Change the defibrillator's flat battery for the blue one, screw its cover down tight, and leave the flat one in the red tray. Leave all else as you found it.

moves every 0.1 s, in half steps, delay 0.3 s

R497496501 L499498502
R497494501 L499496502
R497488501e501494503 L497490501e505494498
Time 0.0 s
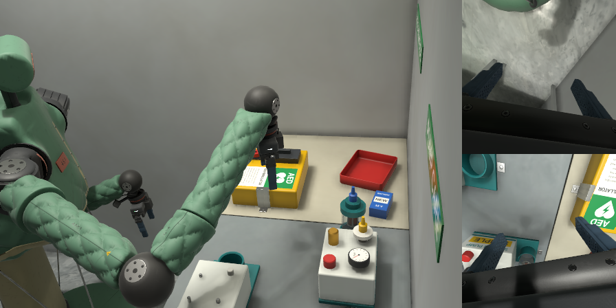C531 R507689527500600500488500599110e435686439 L385808634513599493506506600110e261798657

R499478502e501484503 L498480499e505482498
R498468504e501472503 L498470499e505472498
R496460503e501466503 L499464502e505466498
R497452501e501460503 L499454502e507462499
R497446501e503456504 L499446502e510460498
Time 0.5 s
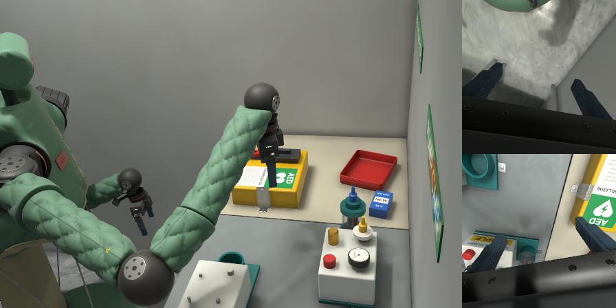C531 R507685527500600500488500599110e435682439 L385805634513599493506506600110e261794657

R497442501e505454504 L497444501e512460499
R498444504e505454504 L497446501e510460498
R498448504e503456504 L500450500e510460498
R496454503e501460503 L500456500e507460499
R497452501e501458503 L499454502e507458499
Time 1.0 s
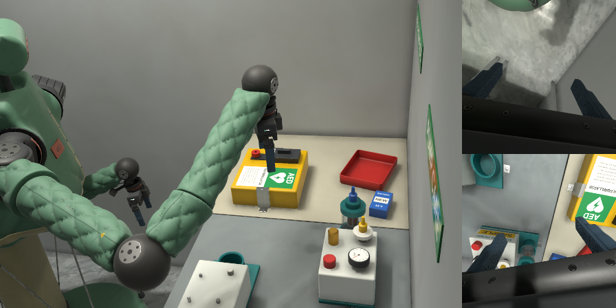C531 R507672527500600500488500599110e435670440 L385791634513599493506506600110e262783657

R497452501e501456503 L497454501e505458498
R497454501e501458503 L497456501e505458498
R496452503e501458503 L499454502e507460499
R496454503e503460504 L499456502e507460499
R499452502e503458504 L499454502e507460499
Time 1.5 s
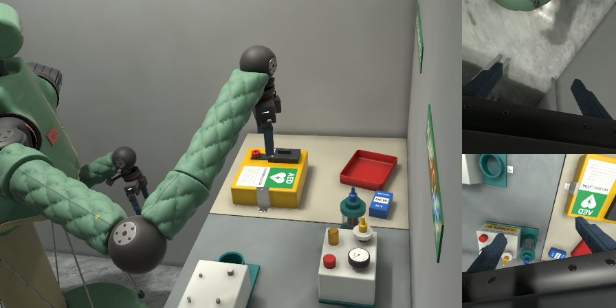C531 R507660527500600500488500599110e435658440 L385780634513599493506506600110e262772657

R499452502e503458504 L497454501e507460499
R497452501e501458503 L497454501e507460499
R496456503e501460503 L497458501e507460499
R496454503e501460503 L499456502e508460497
R496454503e503458504 L499456502e508460497
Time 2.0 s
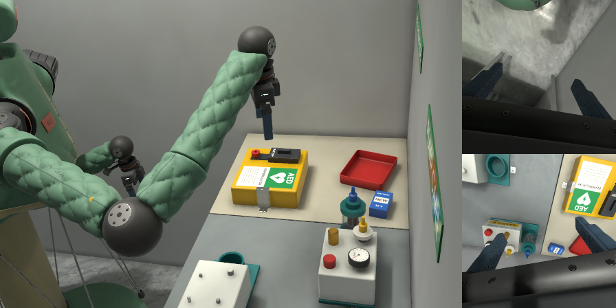C531 R507649527500600500488500599110e435647440 L385768634513599493506506600110e262760657

R497452501e501458503 L500454500e508460497
R497452501e503458504 L497454501e509460500
R496452503e503458504 L497454501e507460499
R496454503e503460504 L497458501e507462499
R496454503e503460504 L499456502e508462497
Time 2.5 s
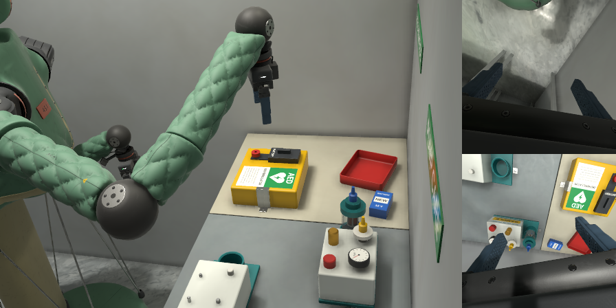C531 R507637527500600500488500599110e435636440 L385757634513599493506506600110e262749657

R497454501e503460504 L499454502e510462498
R496454503e503460504 L499454502e510462498
R499456502e501460503 L497458501e507460499
R498462504e502462501 L497466501e503458499
R496474503e500472500 L497476501e503466499
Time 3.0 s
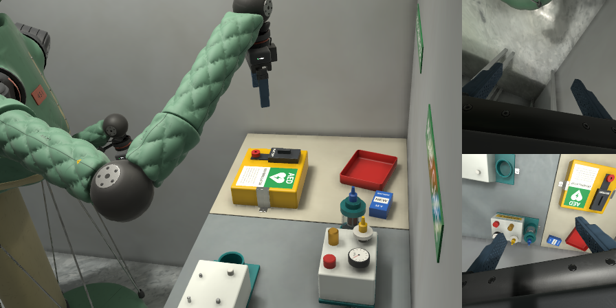C531 R507626527500600500488500599110e435625440 L385746634513599493506506600110e262738657

R496484503 L497486501e507484499
R497492501
L499496502
hold
hold
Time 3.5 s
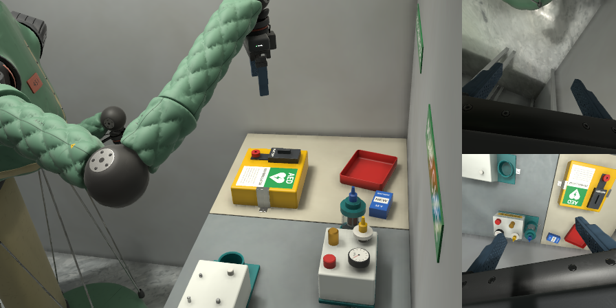C531 R507621527500600500488500599110e434618439 L385741634513599493506506600110e260730657

hold
R494500508500510500460e502486501
R494508517500524500460e498470495
R493520530500544500460e498456495
R492530540500562500460e501448498
R491538547498574499476e503444504 Le508502497
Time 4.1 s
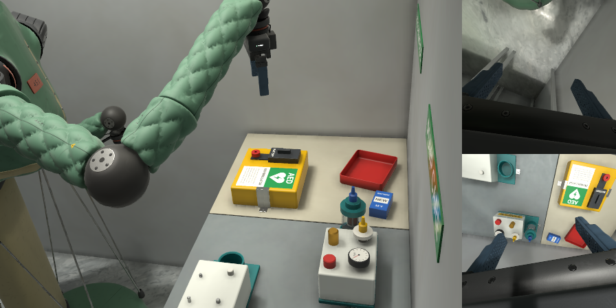C531 R507622528500600500493500600100e434615438 L385741634513599493506506600110e261730657

R491540551500580500500e510470511
R491540551501582498500e517502519
R490542553500584500500e522518524
R491542551500584500500e523518526
R491542551500582500500
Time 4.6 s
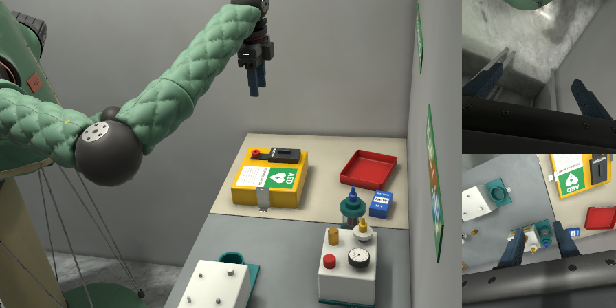C531 R505631539500600500551500586046e436606440 L385741634513599493506506600110e261730657

R489540550500582500500
R489542552500584500500
R489542550501582498500
R491540551501582498500
R491542551500582500500
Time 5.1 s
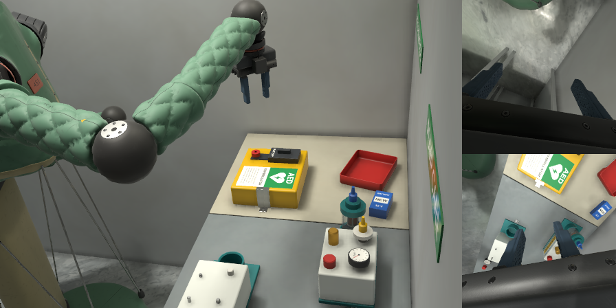C531 R504643552499600500596501528046e441611447 L385741634513599493506506600110e261730657

R491540551500580500500e523518535
R491540551500582500500e521520534
R489540550500582500500e522520537
R489544550500582500500
R491542551498582499500
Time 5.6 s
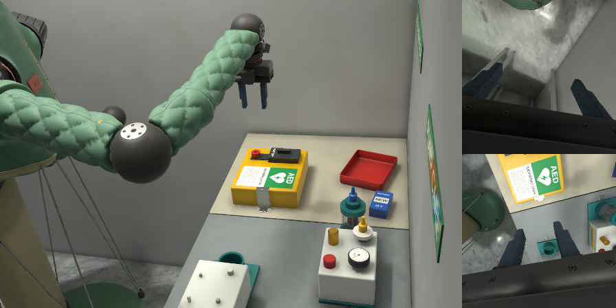C531 R502655564499600500590501457046e446616454 L385741634513599493506506600110e261730657

R492540549498582499500
R490542553500584500500
R491542551501582498500
R489542550501582498500
R489542550500584500500
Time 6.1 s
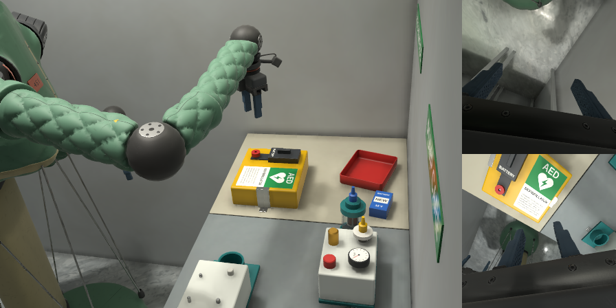C531 R500667577499600500537500407046e451622463 L385741634513599493506506600110e261731657

R491542551500582500500
R491542551500582500500
R491542551500582500500
R491540551500582500500e512532545
R492542549498582499500
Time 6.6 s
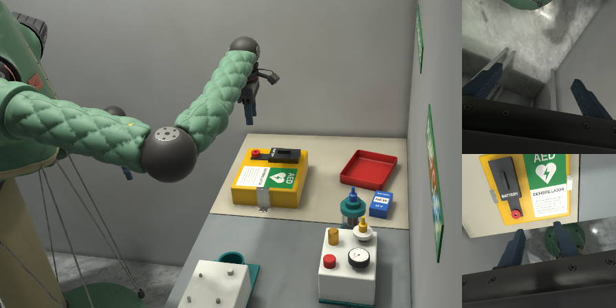C531 R498679590500600500465500407046e455631474 L385741634513599493506506600110e261731657

R490546549498582499500
R490556549500578500500
R490568544501570498500e496568545
R494578532501556498500e491572538
R496564518500532500500
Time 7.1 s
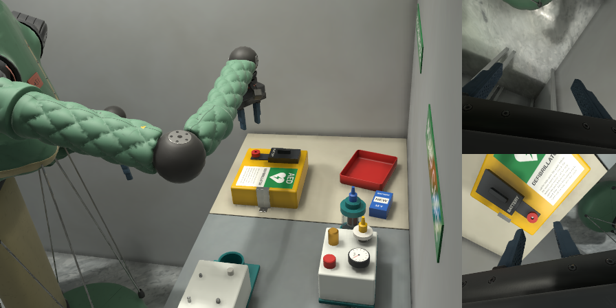C531 R496691603500600500411500454046e457641485 L385741634513599493506506600110e261730657

R498540508500514500500
R497516501
R496504500
hold
hold
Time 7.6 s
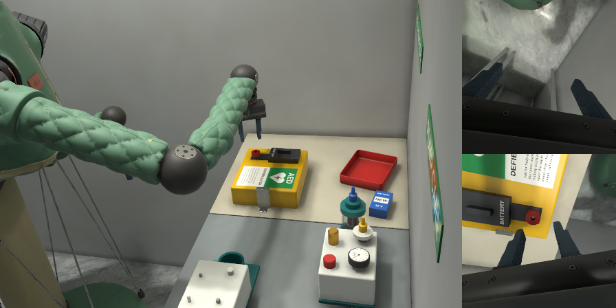C531 R496707609500600500401500487046e455652490 L385741634513599493506506600110e261730657

hold
hold
hold
R497494501
hold
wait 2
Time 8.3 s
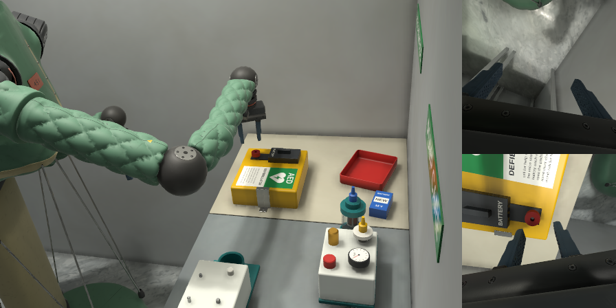C531 R496707609500600500401500487046e455652490 L385741634513599493506506600110e261730657

R503510499
R508526497
R511546496
R512558497
R509552500
R503536499
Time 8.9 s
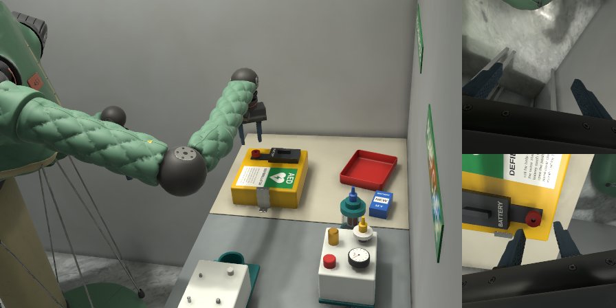C531 R497711609500600500401500487046e454654490 L385741634513599493506506600110e261730657

R498516499
hold
hold
R499496502500500500460
R499498502500500500460
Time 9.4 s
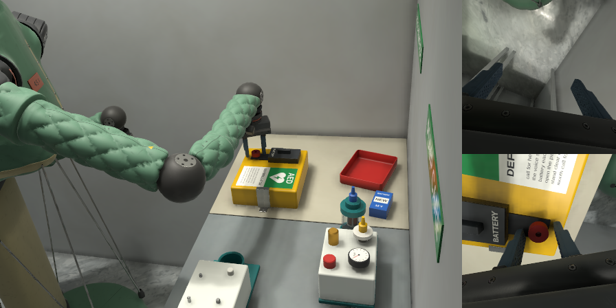C531 R498721608500600500401500487046e453658491 L385741634513599493506506600110e261730657

R497498501500500500460
R498496499500500500460
hold
hold
R496496498500492500500
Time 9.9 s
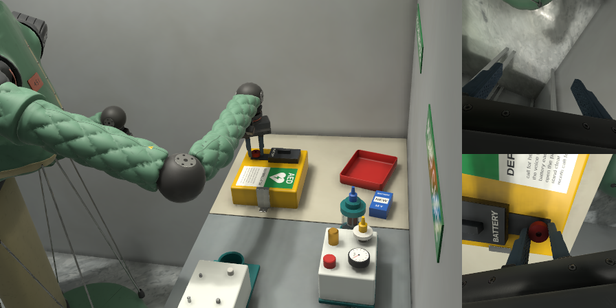C531 R499721609500600500401500487029e453658491 L385741634513599493506506600110e261730657

R498496499500454500500
R498496499500412500500
R498496499500388500500
R498496499501382498500
R498496499501382498500e513466502
R498496499500382500500
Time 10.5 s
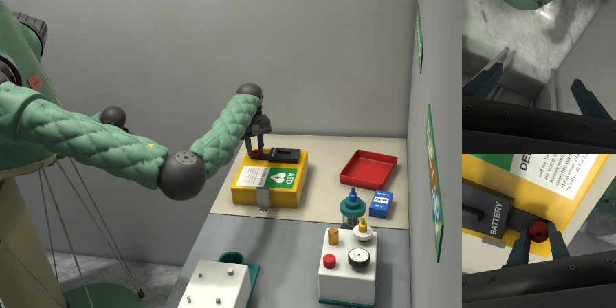C531 R499721609500600500414500449029e454654491 L385741634513599493506506600110e261730657

R499496502500384500500
R499496502502382501500
R499496502502382501500
R499496502503382499500
R499496502503384499500
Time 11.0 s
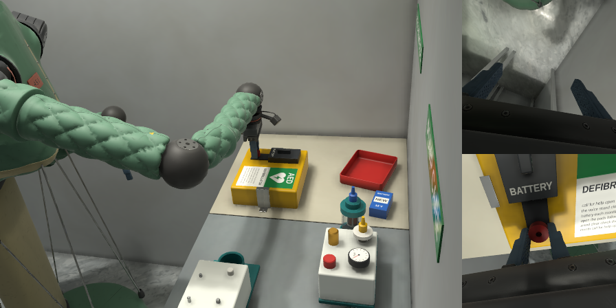C531 R498721608500600500501500400029e457646491 L385741634513599493506506600110e261730657

R498496504502384501500e509476509
R498496504502384501500
R498498504502382501500
R497498505502382501500
R497498505502382501500
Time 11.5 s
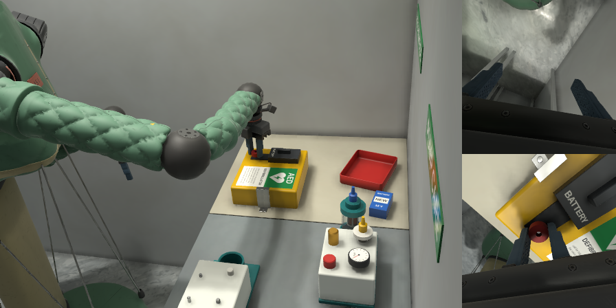C531 R499721608500600500587500450029e459640492 L385741634513599493506506600110e261730657

R496498505502382501500
R496498505502384501500e508478511
R496498505499384502500
R496498505499382502500
R494498504499384502500
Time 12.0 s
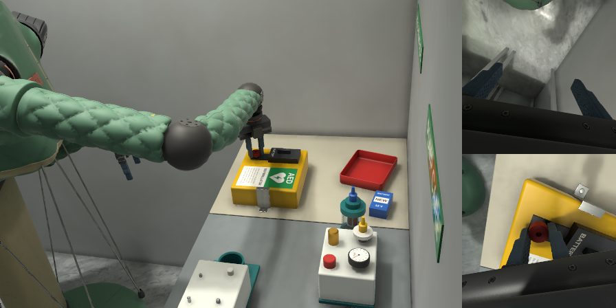C531 R499721608500600500586500550029e461634492 L385741634513599493506506600110e261730657

R494498504499384502500
R494498504499384502500
R495498502500382500500
R495498502500382500500
R493498501500390500500
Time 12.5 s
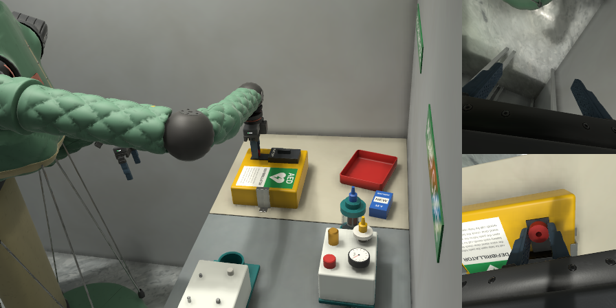C531 R499721608500600500500500600028e462629493 L385741634513599493506506600110e261730657

R495498502500430500500
R496498500500470500500
hold
hold
R498496499 L498500499
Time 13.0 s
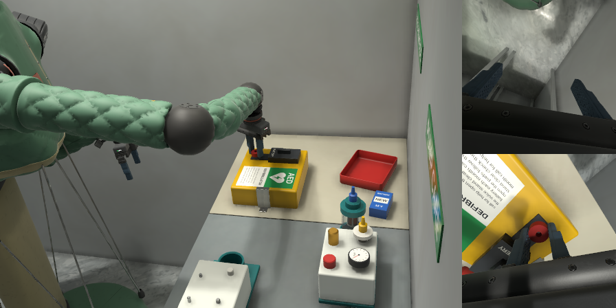C531 R499721608500600500426500567028e462627494 L385741634513599493506506600110e261730657

hold
hold
hold
R496498500500506500510
R496498500500520500500
R496498500500556500500
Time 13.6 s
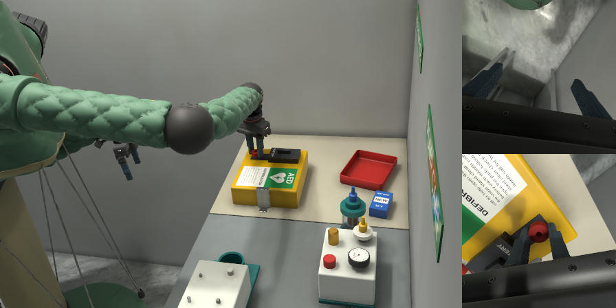C531 R499721608500600500425500566028e462627494 L385741634513599493506506600110e261730657

R496496500500592500500
R497498501500612500500
R498498499500616500500
R498498499500614500500
R498496499500614500500e498516504
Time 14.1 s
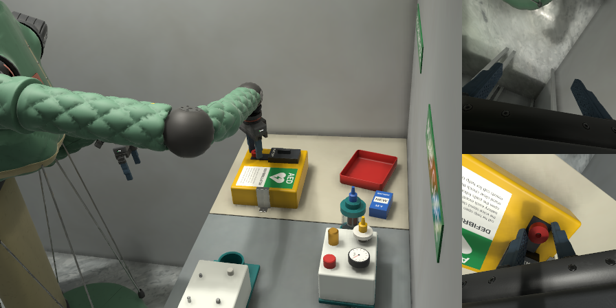C531 R499721608500600500473500596039e462630493 L385741634513599493506506600110e261730657

R497498501500614500500
R497498501500616500500
R497498501500614500500
R498498499500614500500
R498496499500618500500
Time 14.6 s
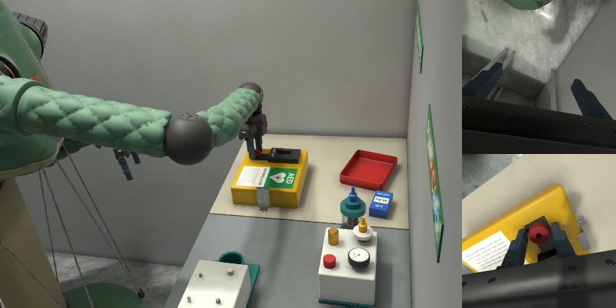C531 R498721608500600500569500572039e461634493 L385741634513599493506506600110e261731657

R498498499500616500500
R499496502500614500500e495522502
R497498501500616500500
R497498501500614500500
R498498499498616499500
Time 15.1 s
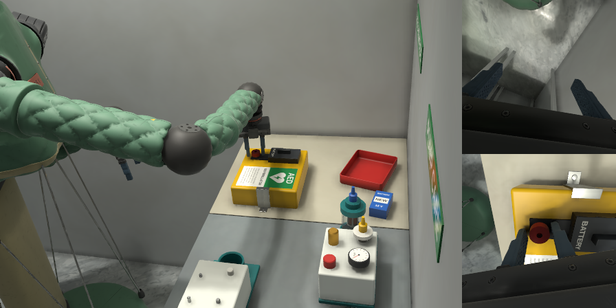C531 R499721608499600500597501477039e459640492 L385741634513599493506506600110e261730657

R498498499498614499500
R497498501500614500500e494524504
R497496501500616500500
R498496499500616500500
R497498501498616499500
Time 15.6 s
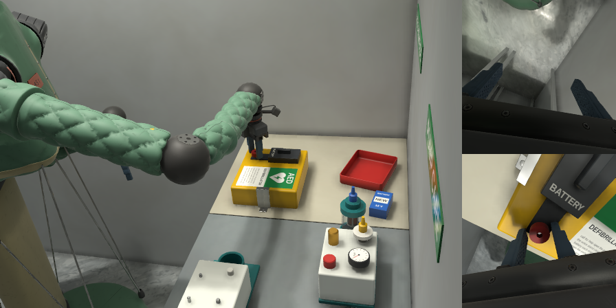C531 R499721608499600501531501405038e457646491 L385741634513599493506506600110e261730657

R497498501498616499500
R497498501500614500500
R500498500501614498500
R498498499500616500500e490530506
R497496501500610500500
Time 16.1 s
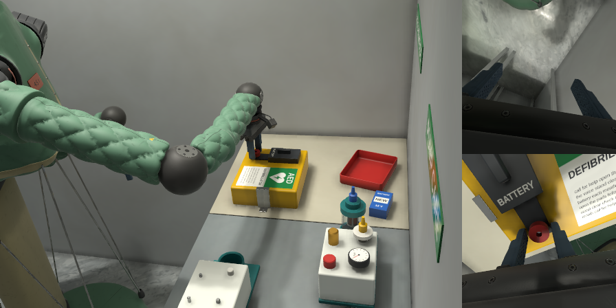C531 R499721609500600500434500425039e455654491 L385741634513599493506506600110e261730657

R498496499500568500500
hold
R498498499498504499500
R497498501
R497498501500500500500
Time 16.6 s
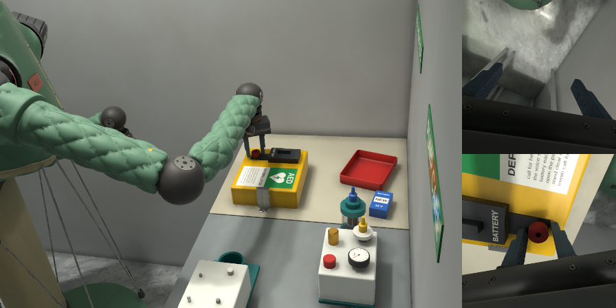C531 R499721608500600500401500487038e452659491 L385741634513599493506506600110e261730657

R497498501500498500462
R498498499500494500500
R497496501500482500500
R497496501500446500500
R497496501500408500500
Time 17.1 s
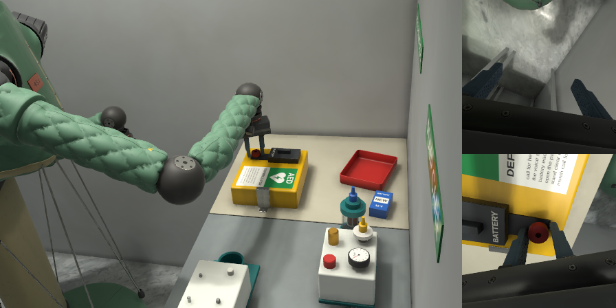C531 R499721608500600500401500486028e453659491 L385741634513599493506506600110e261730657

R497496501500390500500
R497496501499384502500
R497496501499382502500
R497496501500384500500e514466507
R497496501500384500500
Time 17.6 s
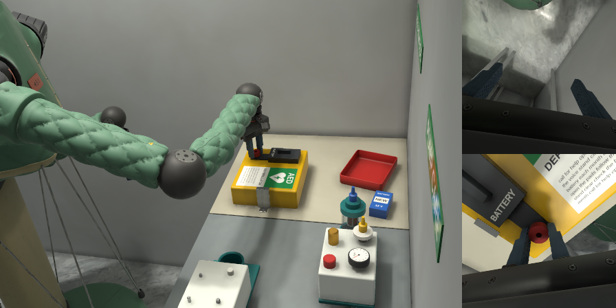C531 R499721608500600500438500422028e455653491 L385741634513599493506506600110e261730657

R497496501498386499500
R497496501498382499500
R497496501498386499500
R497496501498386499500
R497496501498384499500
